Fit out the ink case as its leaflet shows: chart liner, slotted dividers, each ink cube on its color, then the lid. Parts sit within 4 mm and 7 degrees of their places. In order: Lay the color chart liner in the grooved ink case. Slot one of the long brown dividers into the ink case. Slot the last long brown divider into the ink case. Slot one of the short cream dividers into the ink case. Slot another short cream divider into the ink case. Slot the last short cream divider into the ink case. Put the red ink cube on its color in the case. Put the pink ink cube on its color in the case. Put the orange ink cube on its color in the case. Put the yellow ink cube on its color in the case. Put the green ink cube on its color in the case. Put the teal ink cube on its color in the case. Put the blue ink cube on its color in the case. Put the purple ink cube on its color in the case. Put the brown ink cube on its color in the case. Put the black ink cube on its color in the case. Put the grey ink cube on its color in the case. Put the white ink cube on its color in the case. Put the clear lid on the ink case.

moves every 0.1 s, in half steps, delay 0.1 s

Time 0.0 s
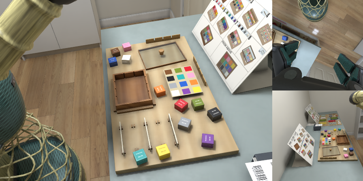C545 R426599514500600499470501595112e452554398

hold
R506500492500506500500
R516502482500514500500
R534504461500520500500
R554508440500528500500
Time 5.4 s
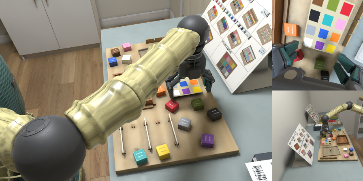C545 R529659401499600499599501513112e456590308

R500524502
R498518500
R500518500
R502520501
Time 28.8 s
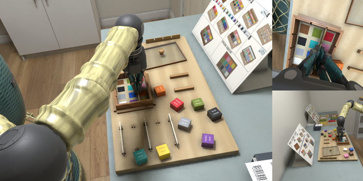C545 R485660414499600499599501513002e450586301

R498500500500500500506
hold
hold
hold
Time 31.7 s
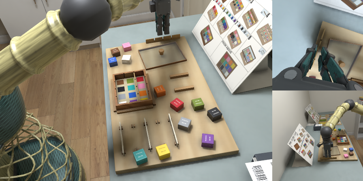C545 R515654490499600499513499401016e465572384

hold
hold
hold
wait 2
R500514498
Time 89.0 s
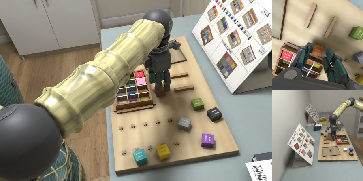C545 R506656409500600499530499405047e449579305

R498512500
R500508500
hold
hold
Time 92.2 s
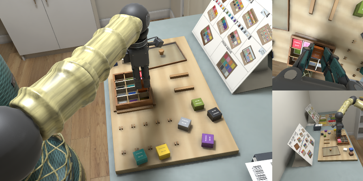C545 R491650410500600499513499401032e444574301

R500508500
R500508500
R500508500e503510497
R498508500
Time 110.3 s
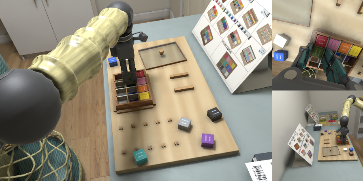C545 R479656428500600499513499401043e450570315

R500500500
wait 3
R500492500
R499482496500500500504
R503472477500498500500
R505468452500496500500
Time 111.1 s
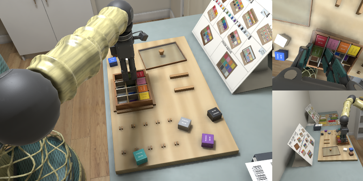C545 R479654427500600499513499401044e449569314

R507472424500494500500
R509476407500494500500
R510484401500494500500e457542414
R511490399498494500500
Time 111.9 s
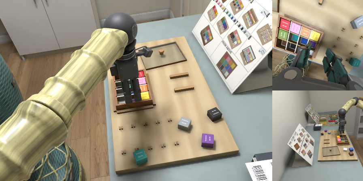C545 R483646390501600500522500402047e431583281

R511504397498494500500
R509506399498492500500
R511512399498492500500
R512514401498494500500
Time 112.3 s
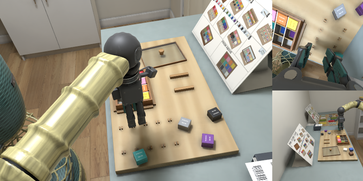C545 R485647368500600501527501404047e419596267

R508520414496494501500
R506522431496494501500
R506522454498494500500
R502518473498496500500
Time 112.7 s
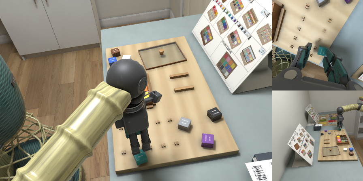C545 R487651349500600500532500405047e410609258

R502512489498498499500
R500504500
hold
hold
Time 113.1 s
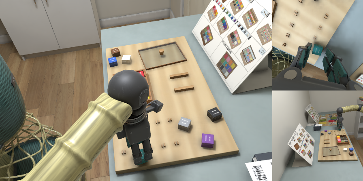C545 R487654345500600500534500406047e408612256

hold
R500510500
R500518500500498502500
R498522500
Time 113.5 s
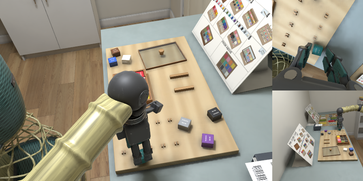C545 R487655345500600500534500406047e408613256

R499518502
R500512502
R500506502
hold
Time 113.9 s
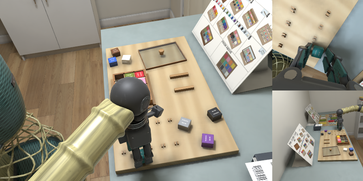C545 R487659345499600500534500406047e408614256

hold
R498498500500500500460
R498498500498500500460
R500500502498500500460
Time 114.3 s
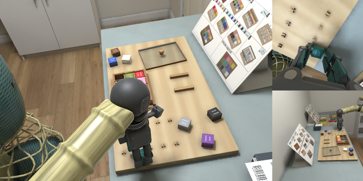C545 R487659345499600500534500406038e408614256

R500500502500500500468
hold
hold
hold
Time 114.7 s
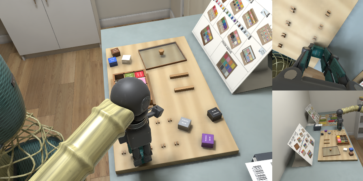C545 R487659345499600500534500406032e408613256

hold
R498488500
R498476500
R499460502
R500450508
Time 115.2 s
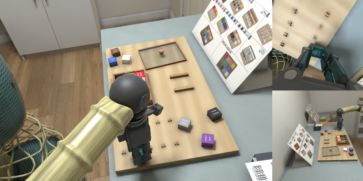C545 R487656345499600500534500406032e408613256

R496448536500502500500e523466519
R494454569500504500500
R490466591498506500500
R488474599500508500500
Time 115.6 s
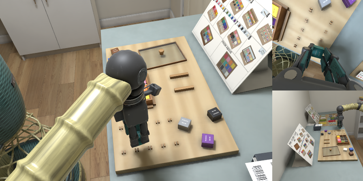C545 R486646355499600499532500405032e412605260

R489484601502508500500
R489492601502508500500
R489496603502508500500
R489498603502508500500e550448564
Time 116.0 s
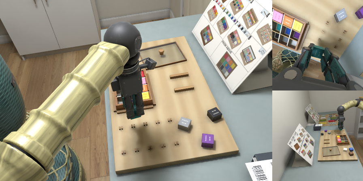C545 R484643377499600499526499404032e423590272

R489502601502508500500e551454568
R489506601502508500500e548454573
R489510603502508500500e547456577
R488512599502508500500
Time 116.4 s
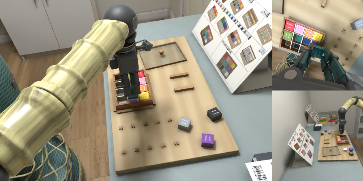C545 R482643399499600499521499402032e434578287

R490518587502508500500
R492522570502508500500
R496522546502506500500
R498520525502504500500
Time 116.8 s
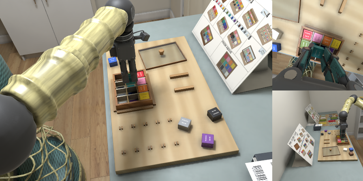C545 R480647416500600499515499401032e443570303

R500512508
R500504502500502500500
hold
hold
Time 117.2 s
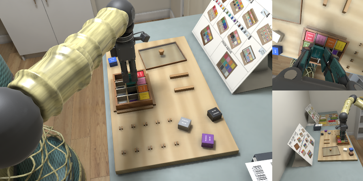C545 R480650418500600499513499401032e445570306

hold
hold
R498502500
R498504500502500501500
R498508500
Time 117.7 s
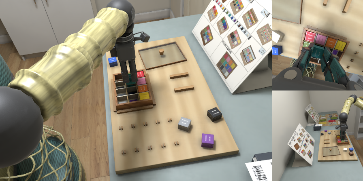C545 R480650418500600499513499401032e445570306

R498510500
R498510500
R500508500
R500508500
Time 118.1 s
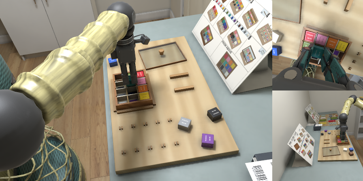C545 R480652418499600500513500401032e445571305

R500508500
R499508502
R499508502
R500508500
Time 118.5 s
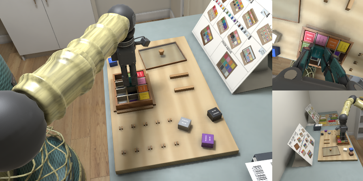C545 R480654418499600500513500401032e446572306

R500508500
R500506500500500500510
hold
R499500502
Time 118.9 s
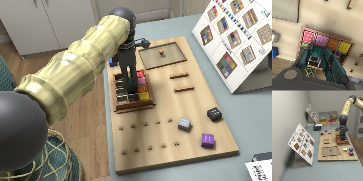C545 R480656418499600500513500401042e446572306

hold
hold
R500500500
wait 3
R498492500
R499482502500500500504
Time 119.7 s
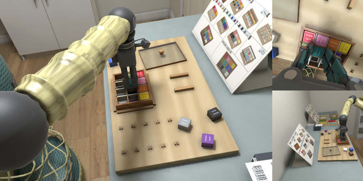C545 R480656418499600500513500401043e446572306

R492470516500498498500
R482462535500496498500e504480526
R469466559500494500500e512476544
R461474577500494502500e519468563
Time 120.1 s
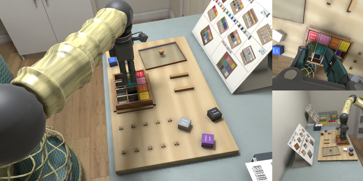C545 R478650422500600500515500401047e446569308

R458486584498494500500e522468575
R457496586500494500500
R456506584500492500500
R460512581500492500500
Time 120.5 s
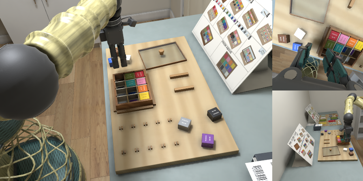C545 R469647439500600499519499402047e450563324

R465522568502494500500
R473528552502494500500
R483526531502494501500
R492520518502496501500
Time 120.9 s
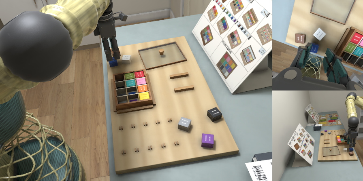C545 R462651454500600499524499403047e454559339

R497512507500498500500
hold
hold
hold
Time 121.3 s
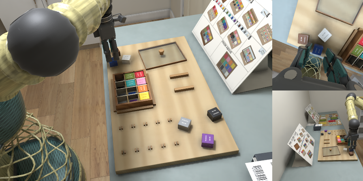C545 R461654456500600499526499404047e456560342

R500510500
R500520500
R500522500
R500518500
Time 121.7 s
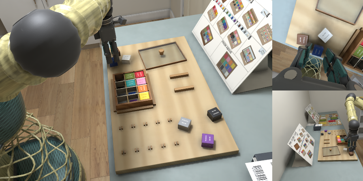C545 R461657456500600499526499404047e456561342

R498514500
R498508500
hold
R500500500
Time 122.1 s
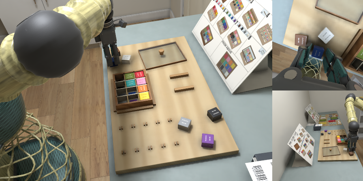C545 R461659456500600499526499404047e457562343

R500500502502500500460
R500500502502500500460
R500500500500500500460
R498500500500500500490
R498500500500500500490
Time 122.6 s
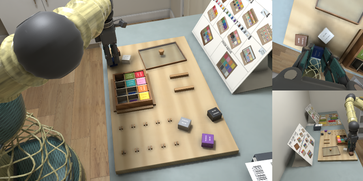C545 R461659456500600500526500404032e457562343

R500500500500500500490
hold
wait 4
R498488500
R498476500
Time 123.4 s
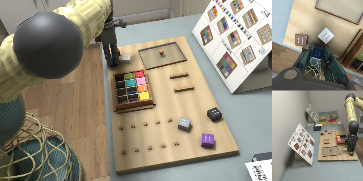C545 R461659456500600500526500404032e457562343

R500460500e492492492
R503450495
R514446470
R525448441500502500500
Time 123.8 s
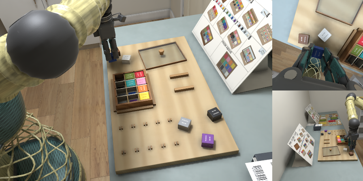C545 R461651456500600500526500404032e455560340

R536462418500506500500
R542478408498506500500
R542490406498506500500
R542496406498508500500e476532413
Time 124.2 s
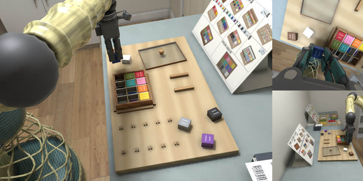C545 R468643440500600501523501403032e449561323

R542504406498508499500e476538417
R540514408498506499500
R535520420498506500500
R528524436500506500500
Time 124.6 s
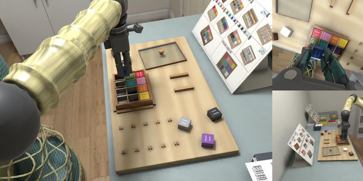C545 R477644419500600500518500402032e443569305

R519526459498506499500
R509522477498504499500
R503514493
R500506500500502500500
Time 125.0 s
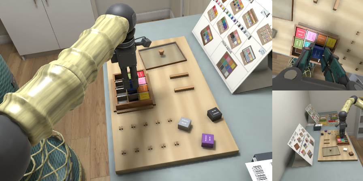C545 R481649409500600500514500401032e441574297

hold
hold
hold
R500500500
R500504502
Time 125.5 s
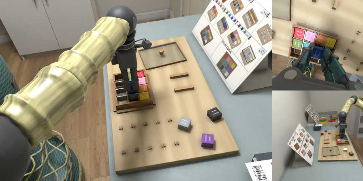C545 R481650409500600500513500401032e441574297

R500508502
R500510502
R498508500
R498508500
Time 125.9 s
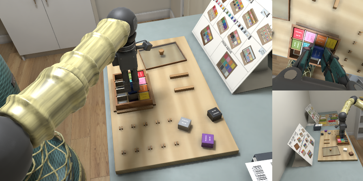C545 R482652409500600500513500401032e441575297

R500508500
R500508500
R500508500
R500508500
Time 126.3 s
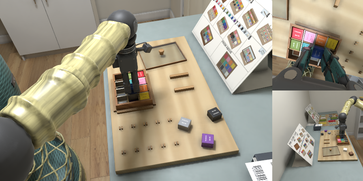C545 R481653409500600500513500401032e441575297

R500510502
R499510502
R498506500500500500510
R500502500
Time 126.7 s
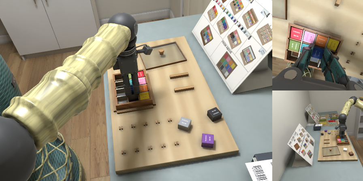C545 R481656409500600500513500401032e442576297

hold
hold
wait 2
R498492500
R501482498500500500503
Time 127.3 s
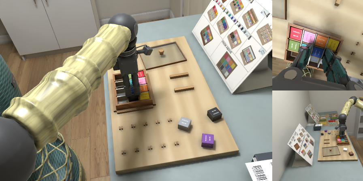C545 R482656409500600500513500401043e442576297

R519472483500502500500
R539466464500506500500
R559468443500510500500
R572476430500512500500e484522467
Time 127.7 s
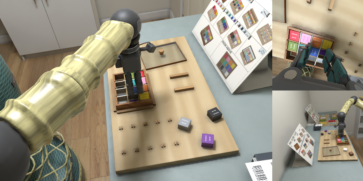C545 R486650405500600500511500401046e440576295

R577486426498512500500e489524470
R577492426498512499500e491520478
R579494426498512499500e493520481
R579496426500512498500e494516485
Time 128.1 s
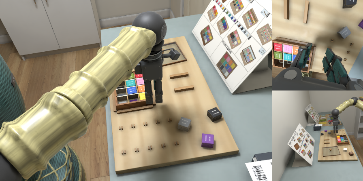C545 R502647389499600500502500400046e437580288

R579502426500514498500e497514488
R577506426498514499500e500516492
R579508426498512499500
R577514426498512499500
